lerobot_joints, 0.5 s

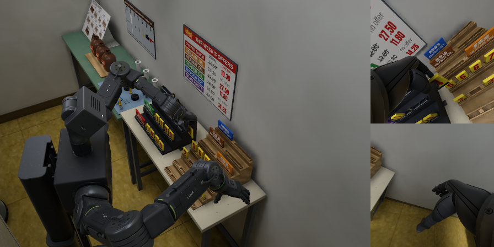R joints -29 134 41 109 97 -56 54, 528 -227 406, 0 0 -100, 100 0 0, 81, tips 13 -10 103, 18 89 104, 3 90 105, -11 90 102, -24 88 86. L joints 121 67 -126 123 57 -70 84, 499 301 247, 2 0 -100, -93 -36 -2, 0, tips 12 -30 104, 13 -47 105, 5 -37 58, -8 -35 52, -18 -33 47. Torso joints 742. Base. Camera 251 -849 1344, 14 73 -67, 98 -19 0
{"right_j1.pos": -28.7, "right_j2.pos": 133.7, "right_j3.pos": 41.1, "right_j4.pos": 109.3, "right_j5.pos": 97.4, "right_j6.pos": -56.0, "right_j7.pos": 53.5, "right_grip.pos": 100, "right_thumb_x.pos": 12.5, "right_thumb_y.pos": -10.4, "right_thumb_z.pos": 103.3, "right_index_x.pos": 17.7, "right_index_y.pos": 89.0, "right_index_z.pos": 104.3, "right_middle_x.pos": 3.3, "right_middle_y.pos": 89.6, "right_middle_z.pos": 105.3, "right_ring_x.pos": -10.5, "right_ring_y.pos": 89.9, "right_ring_z.pos": 102.2, "right_little_x.pos": -23.7, "right_little_y.pos": 87.8, "right_little_z.pos": 85.8, "left_j1.pos": 121.1, "left_j2.pos": 67.4, "left_j3.pos": -125.7, "left_j4.pos": 123.4, "left_j5.pos": 57.4, "left_j6.pos": -69.8, "left_j7.pos": 83.8, "left_grip.pos": 0, "left_thumb_x.pos": 12.4, "left_thumb_y.pos": -30.0, "left_thumb_z.pos": 104.1, "left_index_x.pos": 13.4, "left_index_y.pos": -47.1, "left_index_z.pos": 105.5, "left_middle_x.pos": 5.5, "left_middle_y.pos": -36.8, "left_middle_z.pos": 58.5, "left_ring_x.pos": -8.2, "left_ring_y.pos": -34.6, "left_ring_z.pos": 52.3, "left_little_x.pos": -18.3, "left_little_y.pos": -33.0, "left_little_z.pos": 47.2, "t1.pos": 741.6, "forward.pos": 0.0, "left.pos": 0.0, "turn_left.pos": 0.0}

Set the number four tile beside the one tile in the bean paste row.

{"right_j1.pos": -28.7, "right_j2.pos": 133.8, "right_j3.pos": 41.1, "right_j4.pos": 109.2, "right_j5.pos": 97.4, "right_j6.pos": -56.0, "right_j7.pos": 53.5, "right_grip.pos": 100, "right_thumb_x.pos": 12.5, "right_thumb_y.pos": -10.3, "right_thumb_z.pos": 103.3, "right_index_x.pos": 17.8, "right_index_y.pos": 89.0, "right_index_z.pos": 104.3, "right_middle_x.pos": 3.3, "right_middle_y.pos": 89.6, "right_middle_z.pos": 105.3, "right_ring_x.pos": -10.6, "right_ring_y.pos": 89.9, "right_ring_z.pos": 102.2, "right_little_x.pos": -23.7, "right_little_y.pos": 87.8, "right_little_z.pos": 85.8, "left_j1.pos": 122.5, "left_j2.pos": 91.4, "left_j3.pos": -124.0, "left_j4.pos": 116.7, "left_j5.pos": 58.6, "left_j6.pos": -64.2, "left_j7.pos": 54.2, "left_grip.pos": 0, "left_thumb_x.pos": 12.7, "left_thumb_y.pos": -33.9, "left_thumb_z.pos": 102.9, "left_index_x.pos": 13.6, "left_index_y.pos": -43.1, "left_index_z.pos": 104.1, "left_middle_x.pos": 5.4, "left_middle_y.pos": -36.6, "left_middle_z.pos": 58.8, "left_ring_x.pos": -8.2, "left_ring_y.pos": -34.7, "left_ring_z.pos": 52.2, "left_little_x.pos": -17.9, "left_little_y.pos": -33.0, "left_little_z.pos": 48.0, "t1.pos": 741.6, "forward.pos": -0.1, "left.pos": 0.0, "turn_left.pos": 0.0}
